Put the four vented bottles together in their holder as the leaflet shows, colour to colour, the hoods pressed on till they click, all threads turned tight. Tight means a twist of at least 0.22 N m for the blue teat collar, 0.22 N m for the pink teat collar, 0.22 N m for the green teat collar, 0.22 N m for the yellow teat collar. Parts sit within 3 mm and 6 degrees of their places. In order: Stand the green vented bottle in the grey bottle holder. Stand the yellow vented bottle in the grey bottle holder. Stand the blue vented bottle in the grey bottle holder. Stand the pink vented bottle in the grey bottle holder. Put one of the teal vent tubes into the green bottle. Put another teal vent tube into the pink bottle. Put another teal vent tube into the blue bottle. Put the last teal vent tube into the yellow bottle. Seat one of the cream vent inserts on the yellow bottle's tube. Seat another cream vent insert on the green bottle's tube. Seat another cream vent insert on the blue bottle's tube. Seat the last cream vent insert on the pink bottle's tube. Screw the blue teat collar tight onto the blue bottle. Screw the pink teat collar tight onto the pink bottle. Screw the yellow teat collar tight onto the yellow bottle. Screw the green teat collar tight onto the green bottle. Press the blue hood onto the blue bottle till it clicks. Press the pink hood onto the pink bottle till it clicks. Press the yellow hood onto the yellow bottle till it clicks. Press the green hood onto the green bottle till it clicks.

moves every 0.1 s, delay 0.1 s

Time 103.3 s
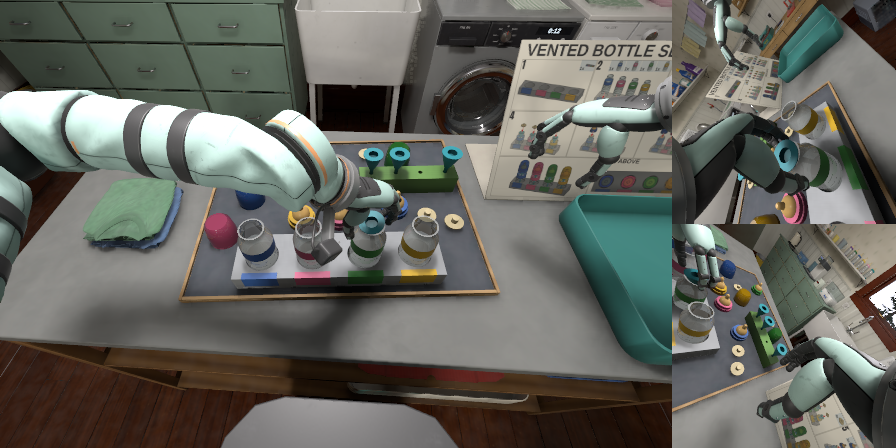C554 R574569324500600500448500585056t513505604i517574605m503574606e628531244 L509588312500599511411505456051t512493605i518428606m503432604e414541305 E503545

L500494500498496500500m500490502
L502484505498494500500m500500501
L504478511499492501500m500504500
L508480521499491500500m500505500
L512485532498490500500
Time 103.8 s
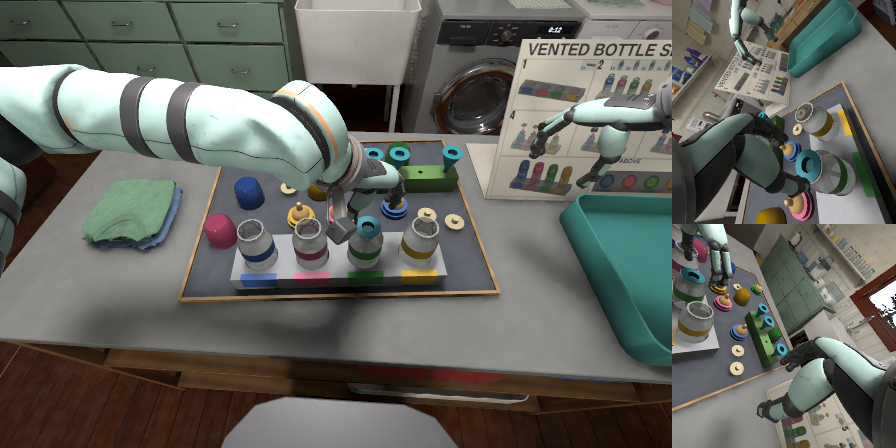C554 R574568323500600500448500585056t513505604i517574605m503574606e628531244 L511582316499600508416503446056t512494605i518427605m503425606e416537305 E503545

L515491540498490500500
L516495544499490499500
L516498545499490499500
L517501544499490499500
L517503544500490499500
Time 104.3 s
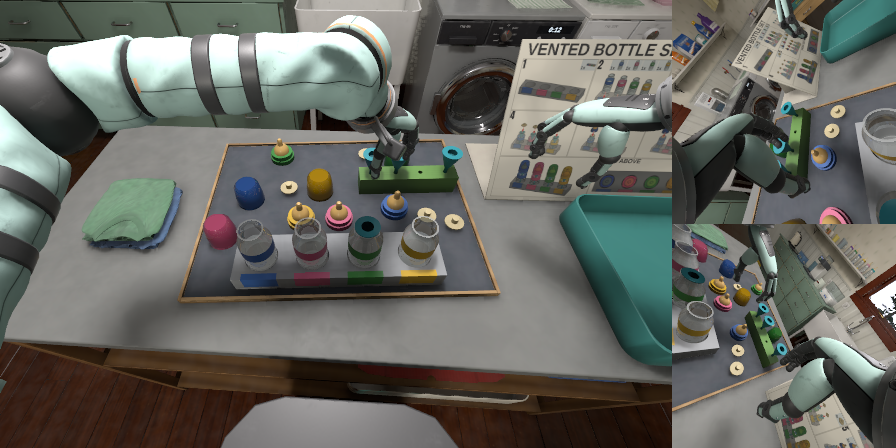C554 R574569323500600500448500585056t513505604i517574605m503574606e628531243 L520579339498600503428500431055t512494605i518427605m503427606e428535307 E503545

L516505543500491499500
L513508537500491498500
L510509530500490498500
L506508520500492499500
L503507510501494499500
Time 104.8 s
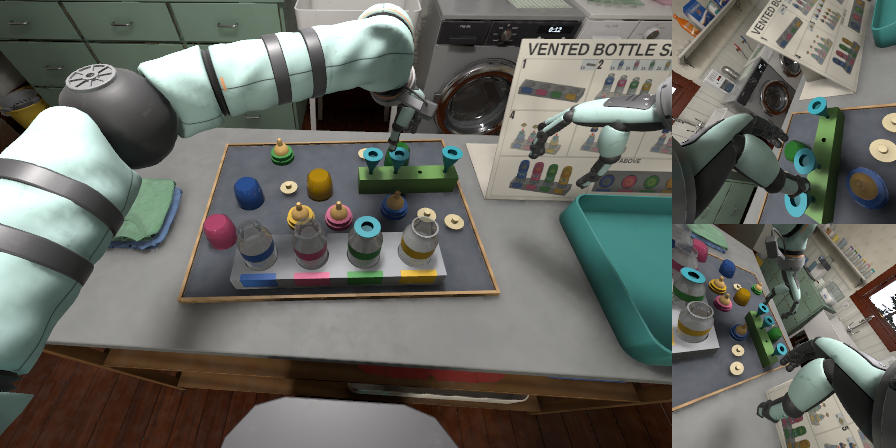C554 R573569323500600500448500585056t513505604i517574605m503574606e628531243 L528583360499600499441499419055t512494605i518427605m503427606e446540308 E503545

L501504503
L499500500501499500500
hold
hold
L499509499
L499518499
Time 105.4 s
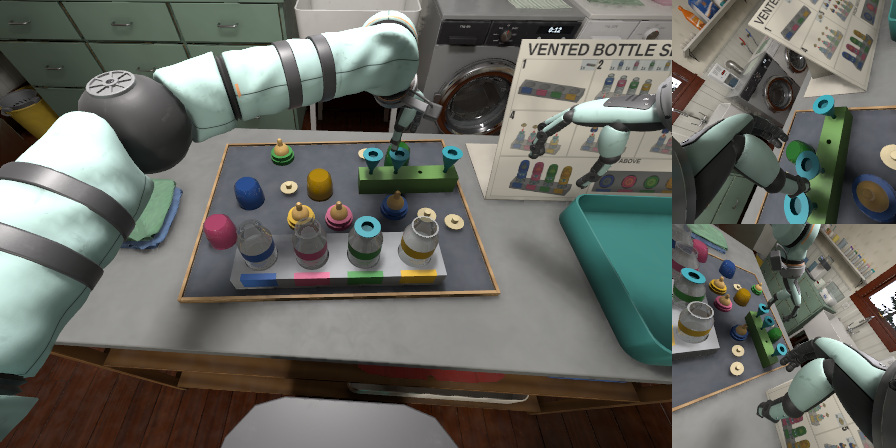C554 R573568323500600500448500585056t513505604i517574605m503574606e628531243 L528585362500600500444500417055t512494605i518427605m503427606e449541308 E503545

L499519499500500499500
L499517499
L499512499
L498507499
L499502498
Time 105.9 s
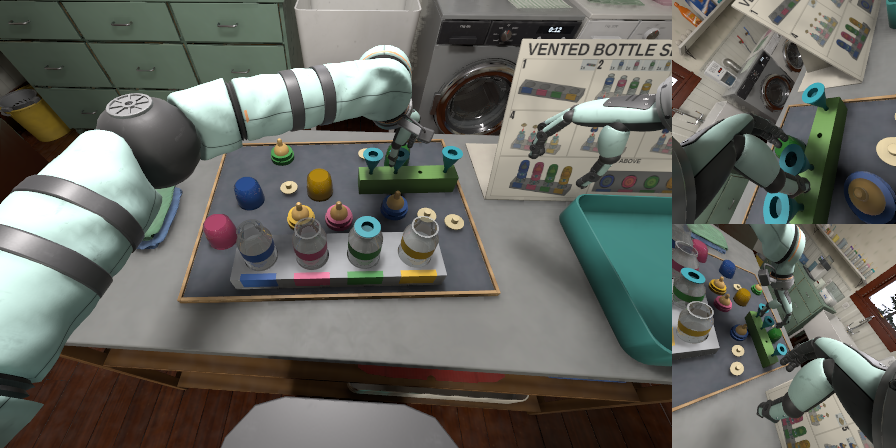C554 R573568323500600500448500585056t513505604i517574605m503574606e628531243 L528595362500600500444500417055t512494605i518427605m503427606e449547308 E503545

hold
hold
Lt500499500i500502500m500503500
Lt500493500i500508500m500509500
Lt500489500i500512500m500512500
Lt500489500m500506500
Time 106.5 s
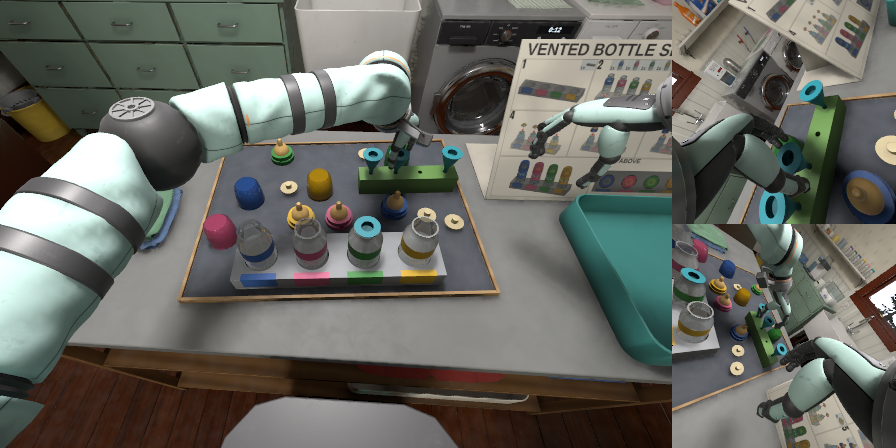C554 R573569323500600500448500585056t513505604i517574605m503574606e628531243 L528596362500600500444500417051t512493605i518429605m503429606e449548308 E503545

Lt500497500i500505500m500506500
Lt500497500i500502500
Li500503499m500502499
Lt501494499i500505499m500502499
Lt501490498i500507499m500503499
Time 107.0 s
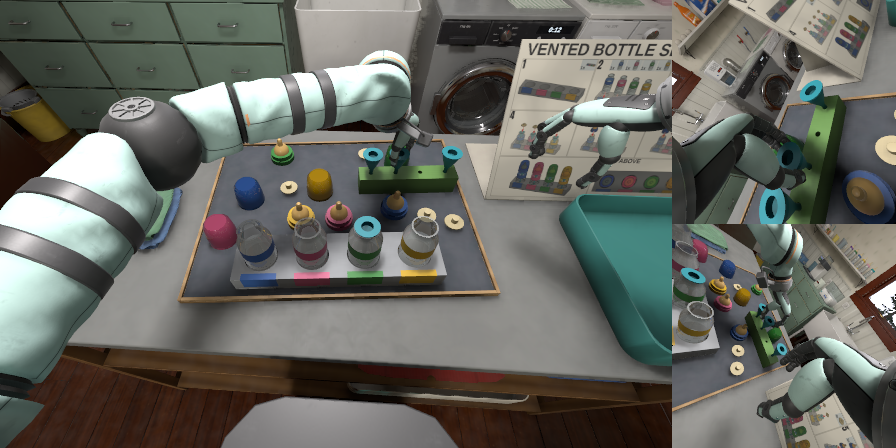C554 R573568323500600500448500585056t513505604i517574605m503574606e628531243 L528596362500600500444500417033t512485605i518438605m503439606e449548308 E503545

hold
Lt501491498i499508499m500504499
L499495499500501500500t500494499i499507499
L499491499500504500500t500496499i499505499m500502499e500495499
L498483499500508500500t500498500i500504499m500501500
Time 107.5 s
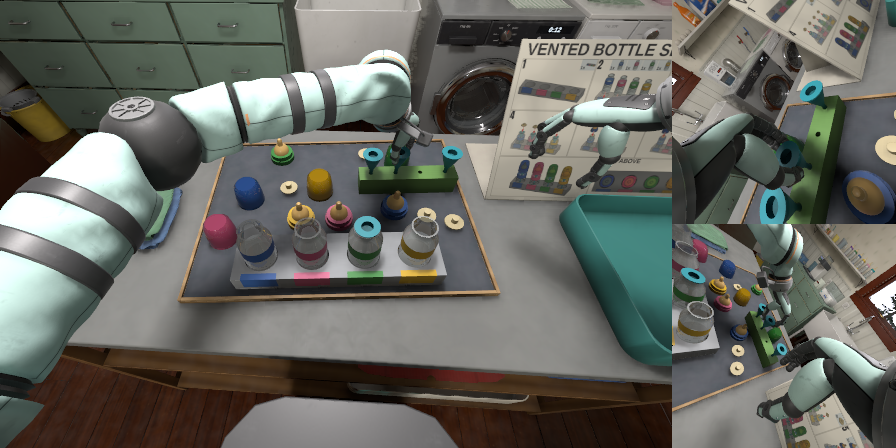C554 R573569323500600500448500585056t513505604i517574605m503574606e628531243 L529596362500600500444500417028t513481604i518441605m503442605e449547308 E503545

L498475498500511500500t500498500i500503500m500500501
L497467496500512500500t500498500i500502500
L494461493500512500500t500498500m500499500
L484462483500513500500t500499500i500502500
L476467472500513500500
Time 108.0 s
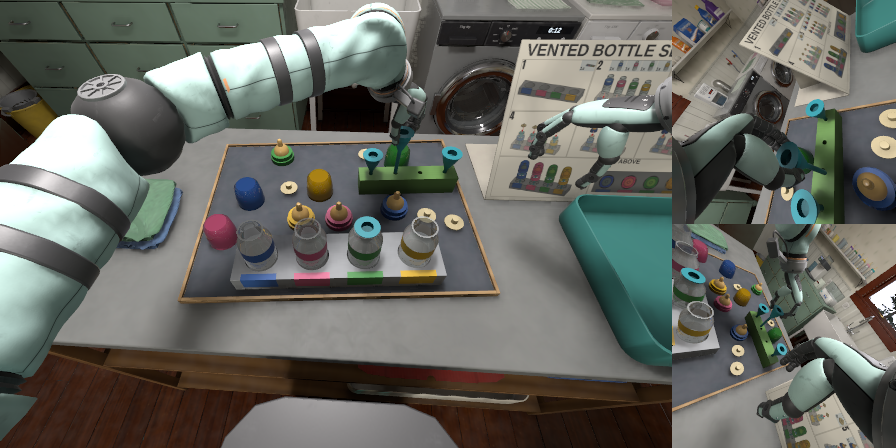C554 R573569323500600500448500585056t513505604i517574605m503574606e628531243 L527581361500600500429500430029t512483604i518441606m503441605e446541308 E503545

L470473466500513500500i500501500
L467478462499513500500
L466482461498512500500
L466484461498512500500
L466486461499513501500
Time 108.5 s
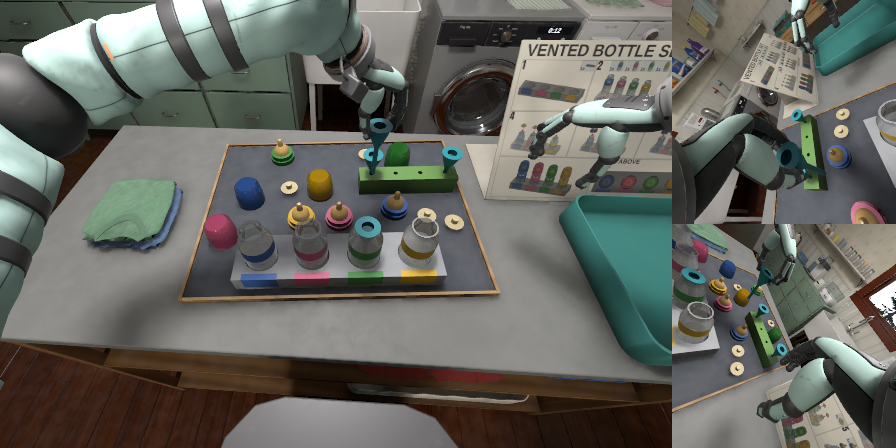C554 R574569323500600500448500585056t513505604i517574605m503574606e628531244 L512568343501600501414501449031t512484604i518441606m503441605e423536307 E503545

L466489460499513501500
L466490459498513501500
L466493460498513501500
L470496465498513500500t501499500
L476499472498512500500
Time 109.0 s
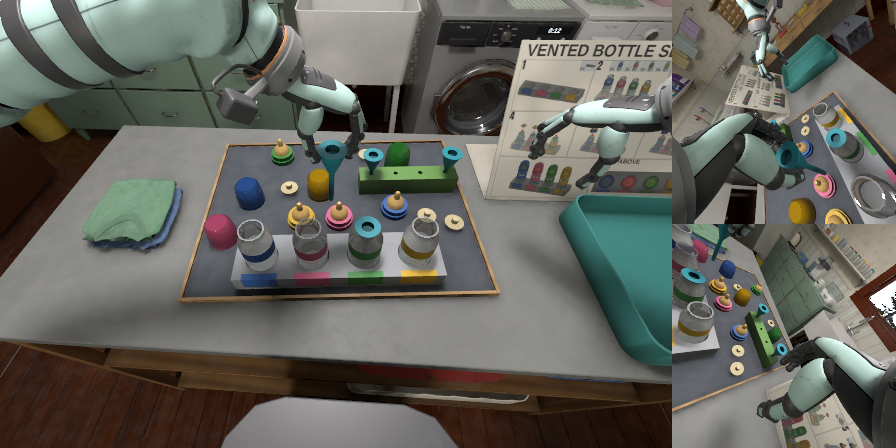C554 R574569323500600500448500585056t513505604i517574605m503574606e628531244 L494562321500600502404501472031t512484605i518440606m503441605e402534298 E503545

L483503481499511501500
L490505489499508501500t500499500
L495503494499504500500
hold
hold
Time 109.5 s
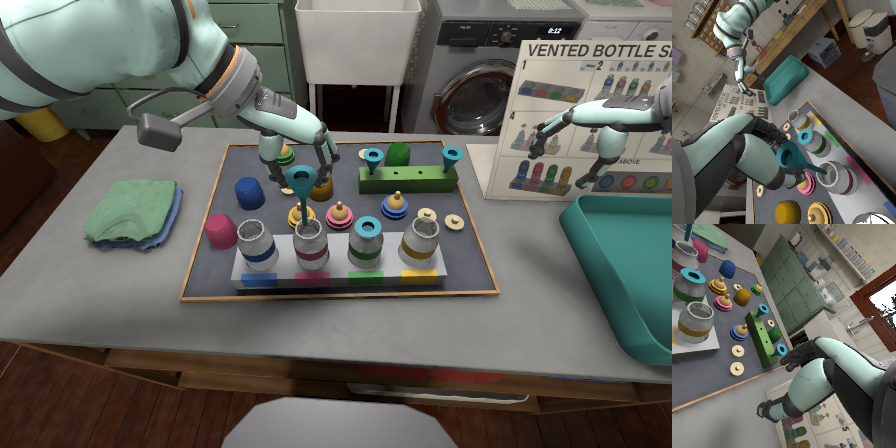C554 R574569323500600500448500585056t513505604i517574605m503574606e628531244 L486563312501600501401501488031t513484605i518441606m503441605e394537293 E503545

L499511499501500499500
L499524499503500497500
L499533499502500497500e494521497
L499538499
L499535499
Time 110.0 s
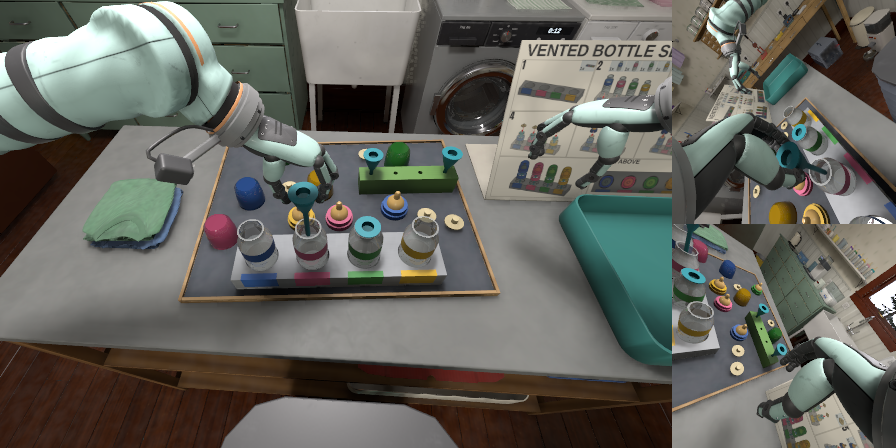C554 R574569323500600500448500585056t513505604i517574605m503574606e628531244 L486573312504600503401504488031t513484605i518441606m503441605e392543292 E503545

L499528499
L500518499
L500511499
hold
L499500498
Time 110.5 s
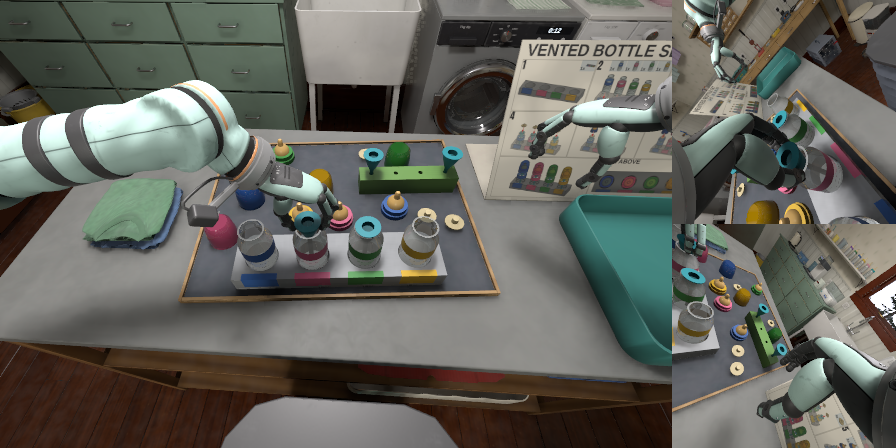C554 R574569323500600500448500585056t513505604i517574605m503574606e628531244 L486587313504600503401504489031t513484605i518441606m503441605e391551292 E503545

hold
hold
L500500500t500499500
L500502499i500501500
L499503499t500501500i500499500m500499500
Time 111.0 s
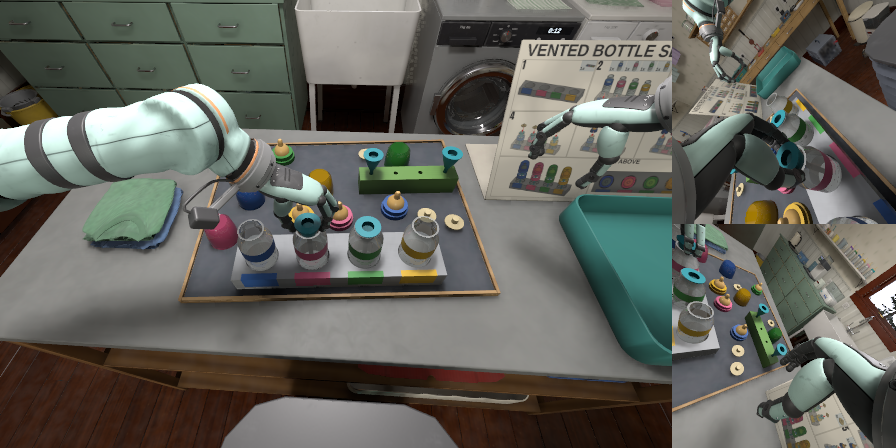C554 R574569323500600500448500585056t513505604i517574605m503574606e628531244 L486588313504600503401504489031t512484605i518441606m503440605e391551292 E503545

L499504499t500501500i500498500m500498500
Lt500502500i500498500m500497500
L499502499t500502500i500498500m500497501
L499496500500498500500t501505500i500494500m500494501
L500489500500495500500t501510500i500487499m500488500
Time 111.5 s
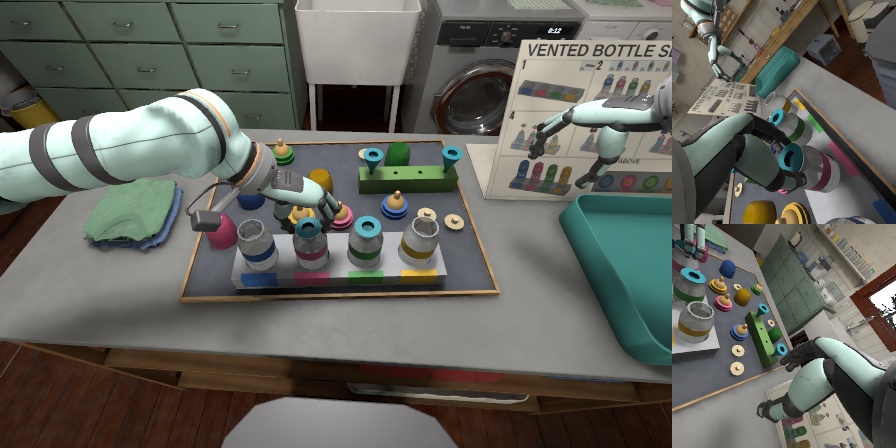C554 R574569323500600500448500585056t513505604i517574605m503574606e628531244 L486589312504600503401504489038t512488605i518437606m503437605e391552292 E503545

L503482504500491501500t501508500i500489499m500491500
L507478511500488501500t500503500i500494500
L514480522500488500500
L520485532500488500500i500501500
L523491539499487501500
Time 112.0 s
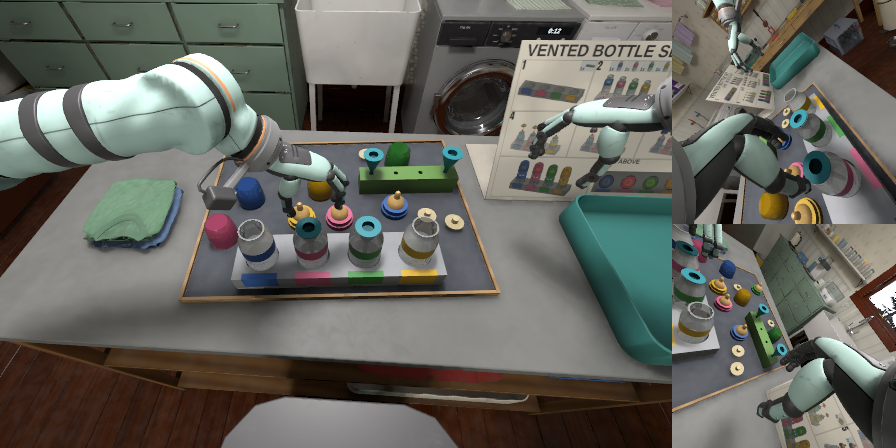C554 R574569323500600500448500585056t513505604i517574605m503574606e628531244 L490581319502600503404503472056t513495605i518426606m503428605e395546295 E503545

L525495543500487501500
L526499544500487500500
L526502543500487500500
L526504543501487500500
L525506542501487500500
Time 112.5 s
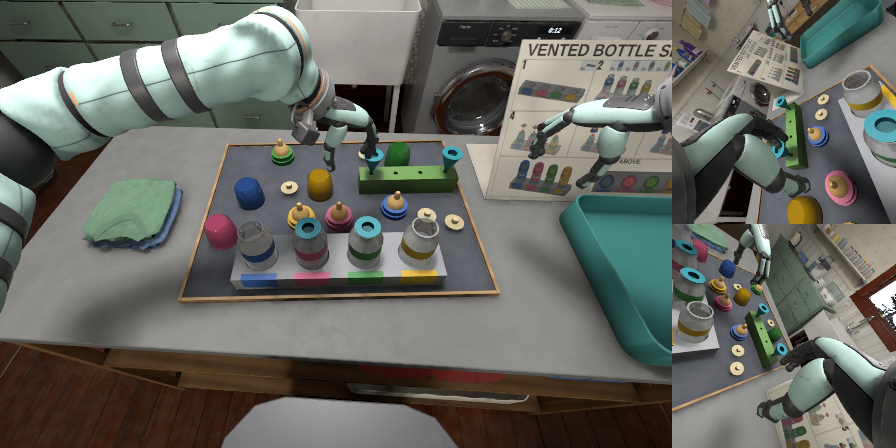C554 R574569323500600500448500585056t513505604i517574605m503574606e628531244 L504579342500600500414500449054t513494605i518427605m503427605e415544305 E503545

L522508536501487500500
L517509528501487500500
L510508519501489500500
L505507510501492500500
L501504504
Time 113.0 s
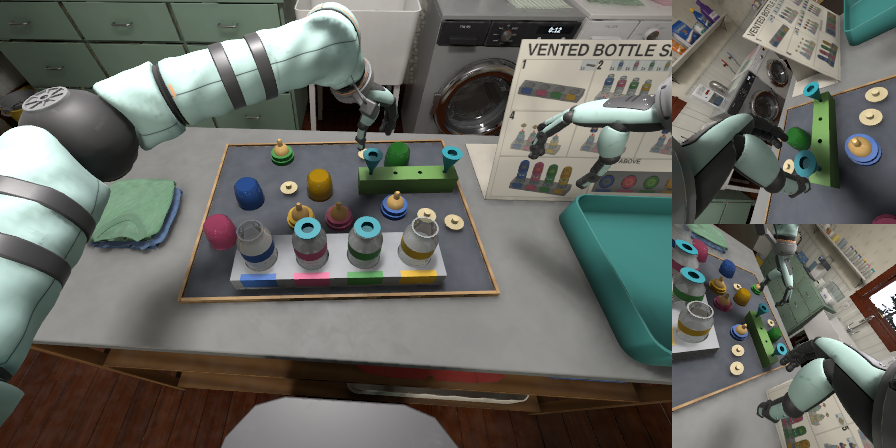C554 R574569323500600500448500585056t513505604i517574605m503574606e628531243 L514584360499600499428499430054t513494605i518427605m503427605e433545308 E503545

L499501500501498499500
hold
hold
L499508500
L499518500
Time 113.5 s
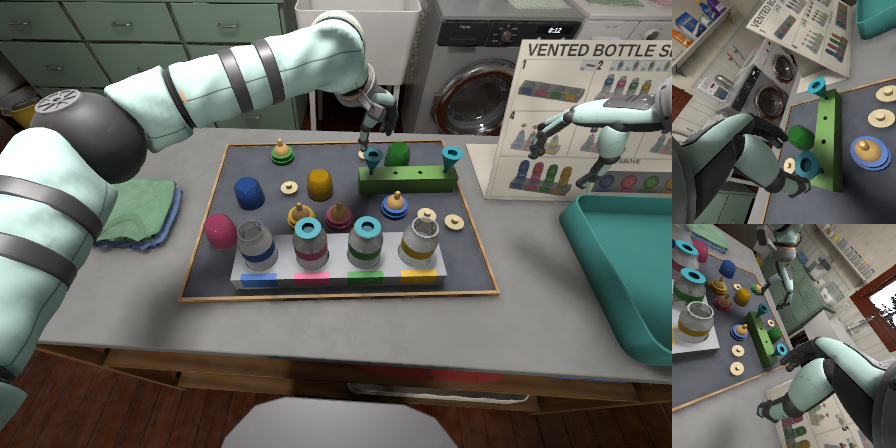C554 R574569323500600500448500585056t513505604i517574605m503574606e628531243 L515586361500600500431500427054t513494605i518427605m503427605e434546309 E503545

L499520499
L499517499
L499512499
L499507498
hold
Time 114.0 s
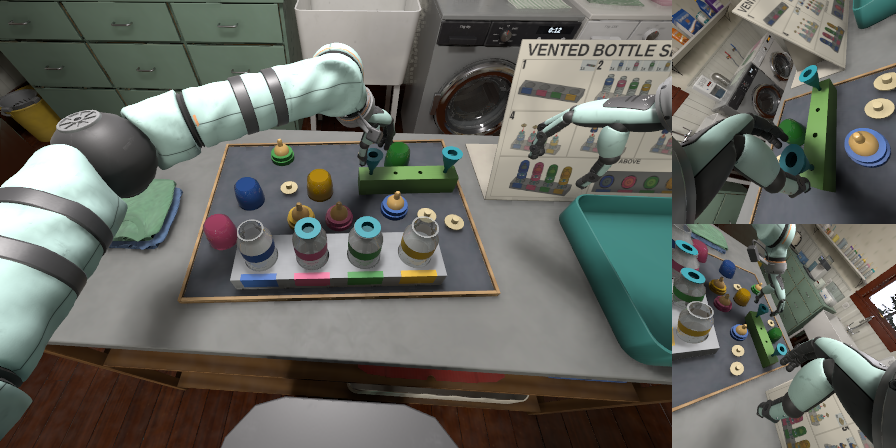C554 R574569323500600500448500585056t513505604i517574605m503574606e628531243 L515595362500600500431500427054t513494605i518427605m503427605e435551308 E503545

L499499499
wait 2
Lt500498500i500503500m500503500
Lt500493500i500509500m500508500
Lt500489500i500512500m500512500
Lt500489500i500505500m500505500
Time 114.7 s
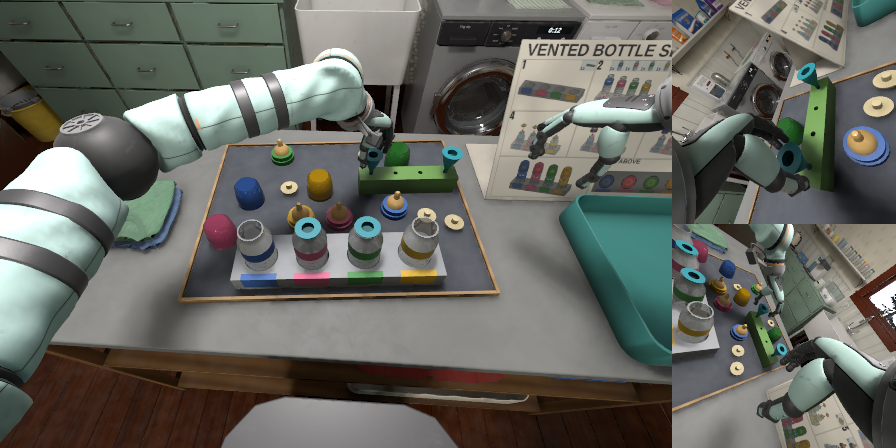C554 R574569323500600500448500585056t513505604i517574605m503574606e628531243 L515596362500600500431500427046t513491605i518432605m503432605e435552308 E503545

Lt500496500i500505500m500505500
Lt500497500
hold
Lt500494498i500504499m500502499
L498498499501501500500t500495499
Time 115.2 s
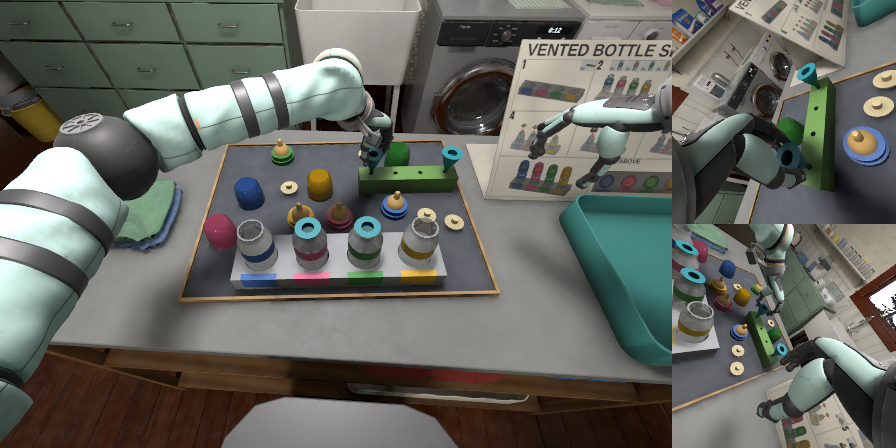C554 R574569323500600500448500585056t513505604i517574605m503574606e628531243 L515596362500600500431500427033t513484605i518438605m503439606e435552308 E503545

L498496499501502500500i500504499m500503499
L499492499500503500500
L499484499500507500500t501496500
L499476498500510500500t501495499i499503500
L498468497500511500500
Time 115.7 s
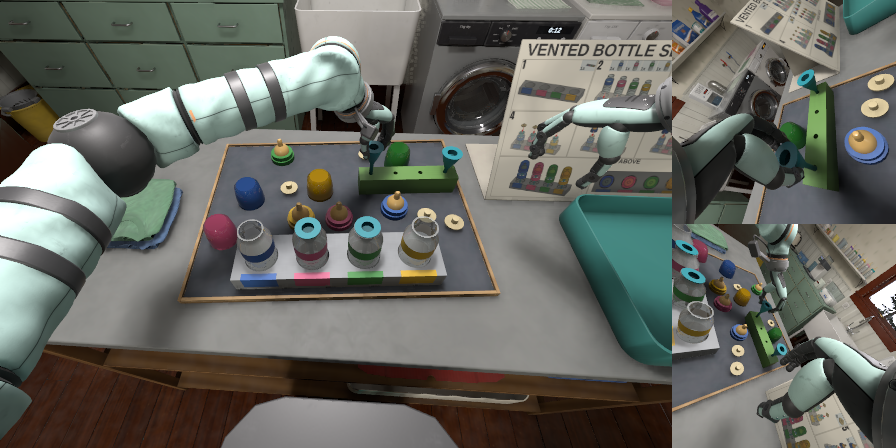C554 R574569323500600500448500585056t513505604i517574605m503574606e628531243 L515592362500600500425500434029t513482604i518441605m503440605e434551308 E503545

L495462495500511500500t500496499m500502500
L485464486499511500500t500497500
L475468476499512500500t499498500i500502500
L469474470500512500500
L466479468500511500500t499498500i500501500m501501500
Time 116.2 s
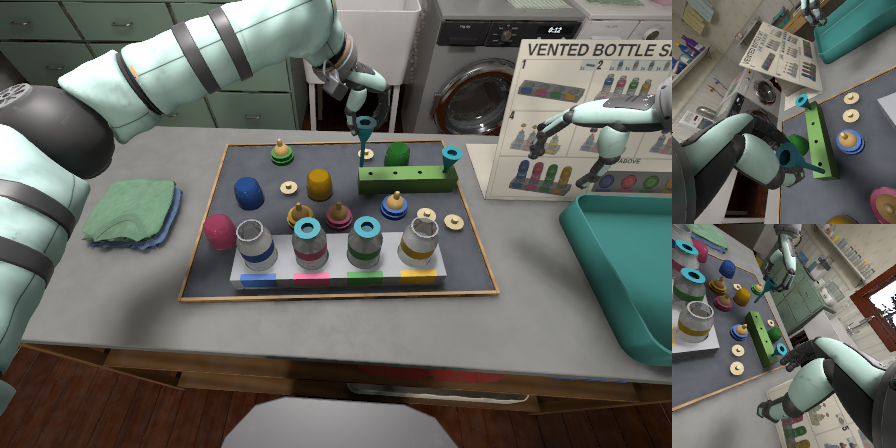C554 R573569323500600500448500585056t513505604i517574605m503574606e628531243 L508574354500600501413500451029t513482604i517441605m503441605e427544308 E503545

L465482467499511500500t500499500
L465485466498512500500
L465487466498512500500t500499500i501500500m500501500
L465488466498511501500
L464490466499511501500t500499500
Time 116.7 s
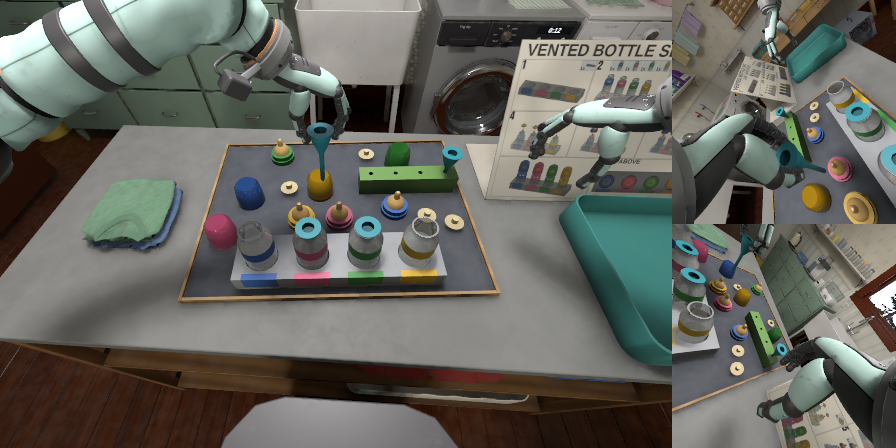C554 R574569323500600500448500585056t513505604i517574605m503574606e628531243 L489565336500600501404501472030t512483605i518440605m504440605e405541301 E503545

L464491465499512500500
L464493465498512500500i499500500
L465495466498511501500
L469497470499511501500t501499500
L475500476499511501500
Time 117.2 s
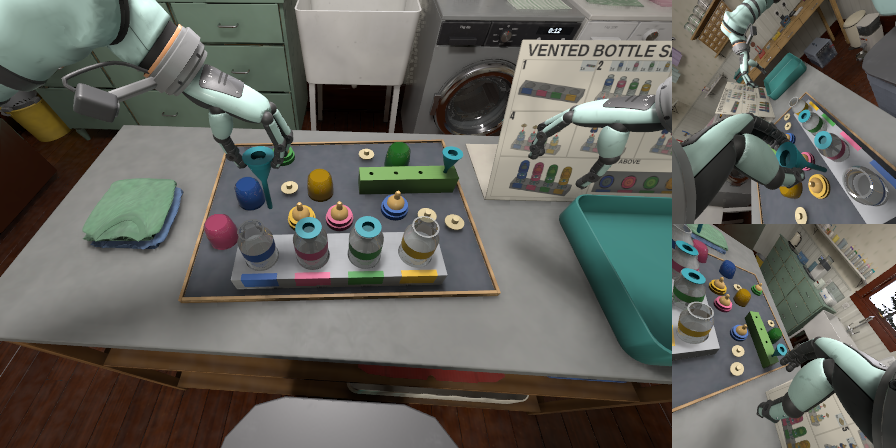C554 R574569323500600500448500585056t513505604i517574605m503574606e628531244 L470562318500600502400500493030t512483605i518440605m503440606e387539288 E503545

L483503483498510501500
L490505490498508500500t500499500
L496503495499504500500
Lt499499500
hold
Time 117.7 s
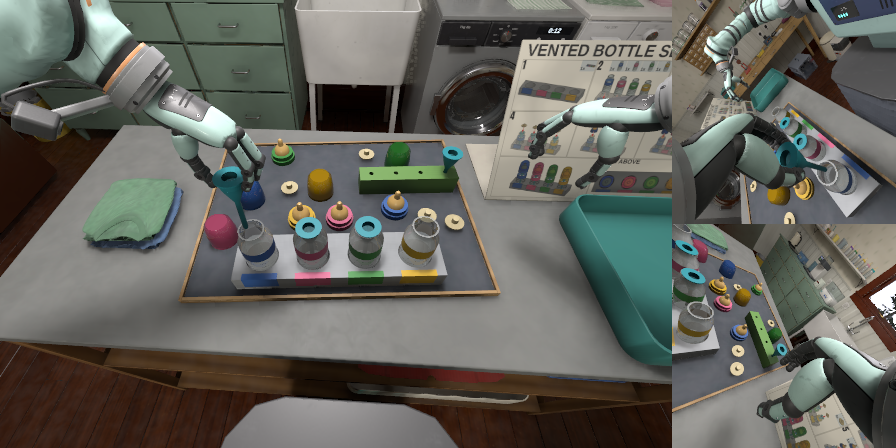C554 R574569323500600500448500585056t513505604i517574605m503574606e628531244 L464563312500600500400500507030t513483605i517440605m503440606e381540281 E503545

hold
L499511498504500499500
L498524497507500497500t500499500
L498533497506500497500e491516489
L499538498
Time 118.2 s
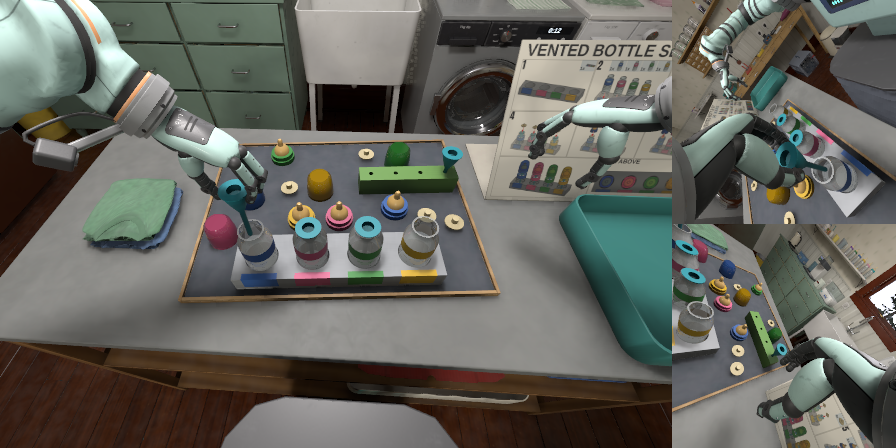C554 R574569323500600500448500585056t513505604i517574605m503574606e628531244 L464571312503600507400502507030t512483605i517440605m503440606e378543279 E503545

L500535499
L500528499
L500518499
L500510498
L499504498
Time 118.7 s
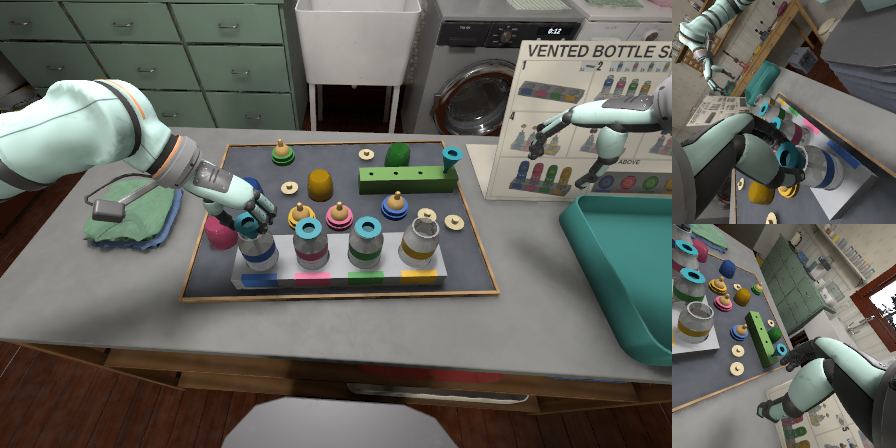C554 R574569323500600500448500585056t513505604i517574605m503574606e628531244 L464587312503600508400503507030t512483605i517440605m503440606e377552276 E503545

L499500499
hold
hold
R495501508500506500500t500501500 L500501499
R491503517500512500500t500505500i500498500m500498500 L499503499t500499500
R486506526500514500500t500501500i500499500m500499500 L499504500t500501500i500499500m500499500
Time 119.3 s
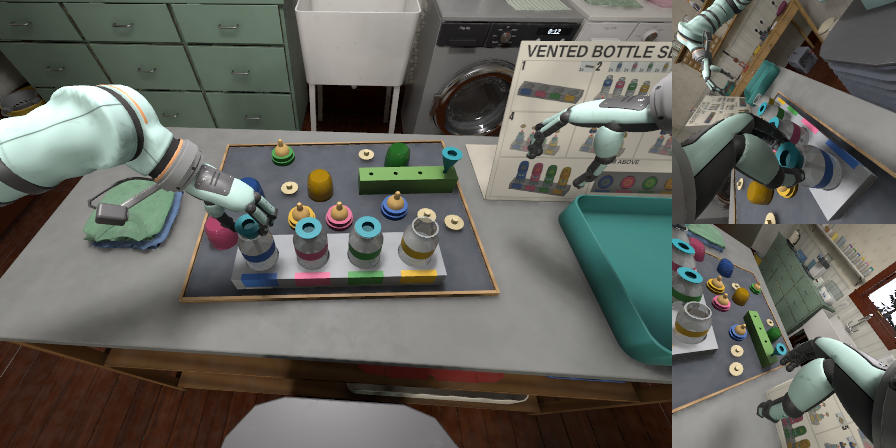C554 R573569325500600500451500587056t513505604i517574605m503574606e628532246 L464588312503600508400503507030t512483605i517440605m503441605e377553276 E503545

R483510533500514500500t500505500i500497500m500498500 L499505500i500498500m500498501
R480513538501515500500t500499500i501500500m500500499 Lt500502500i500497500m500497501
R478514541501515499500 L498504500499499501500t500502500i500496500m500495501
R478515543501514499500i500501500 L498500500499496501500t500506500i500493500m500491502
R478516541501514500500 L498495500499493501500t501507500i500494500m500488502
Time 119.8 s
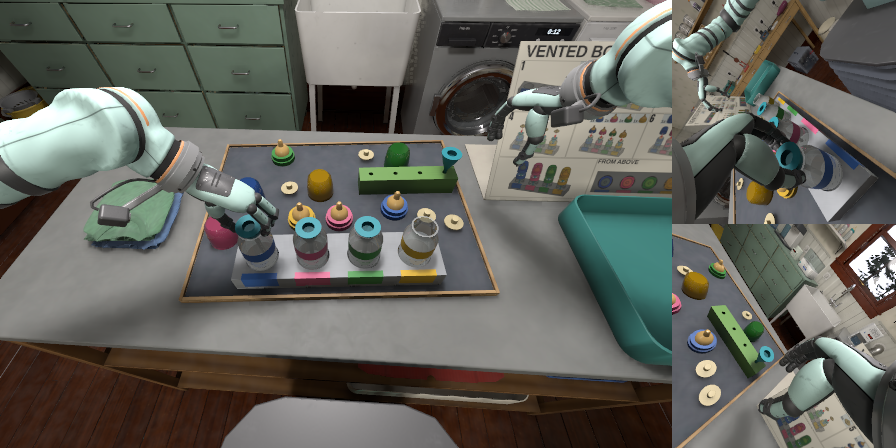C554 R564576344500600499476501597052t513508605i518572605m503572605e619540268 L464588312503600508400503506034t512486605i517438605m503441603e377553277 E503545

R481515535502515500500t500499500m500500501 L496487499499488501500t501505500m500488502
R486513527502514499500 L492479500499484500500t500501500
R491510516502512499500 L484476501499483500500m500499500
R495507508502509500500 L475477502498483500500m500503500
R497503503501505500500 L469478505498482500500
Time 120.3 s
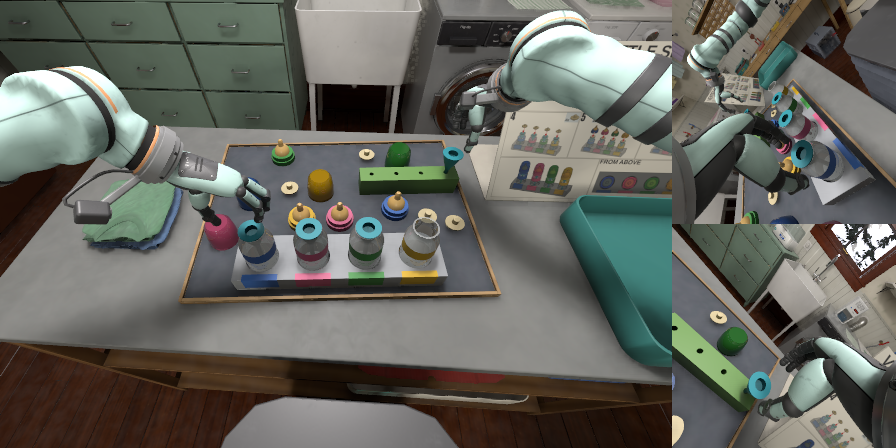C554 R555584361500600499502501600053t513506605i518573605m503573606e606546283 L460581312501600506402502482048t513491605i518432605m503428605e373545270 E503545

R499501500 L464481507499482500500
L462483508499483500500
L462485507498483500500
L461487507498483500500
L461488507499482500500
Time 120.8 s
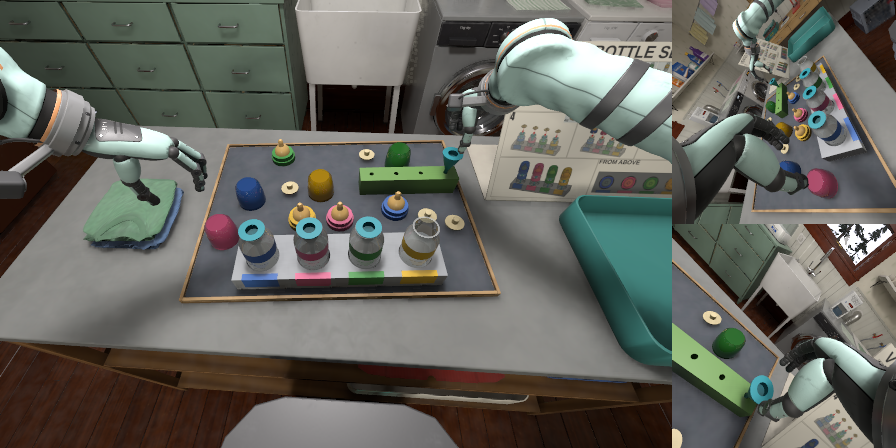C554 R555586362500600500506500600053t513506605i518573605m503573606e605547284 L440571316500600503413501450046t512490605i518432605m503431605e368530253 E503545

L466491505499482500500
L472495504498483500500
L481499503499486500500
L489502501499489500500
L495502500500494500500
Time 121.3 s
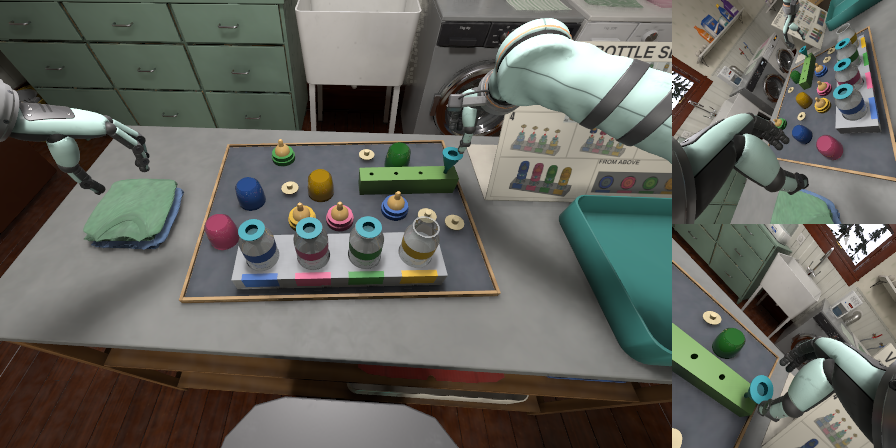C554 R555586363500600500506500600053t513506605i518573605m503573606e605547285 L423568320500600500433501425046t512490605i518432605m503431605e369520240 E503545

hold
hold
hold
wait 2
R502499498 L502498498
hold
